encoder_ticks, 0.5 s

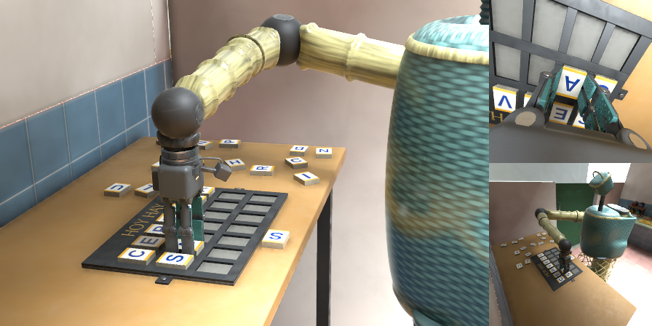R joints 100 -4 86 107 98 83 -94, 448 313 24, 0 0 -100, -41 91 0, 39. Torso joints 545. Base. Camera -321 1038 508, 62 -72 -31, -76 -65 -3
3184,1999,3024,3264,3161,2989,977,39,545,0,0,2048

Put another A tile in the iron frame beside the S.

3184,1999,3024,3264,3160,2989,977,54,545,0,0,2048
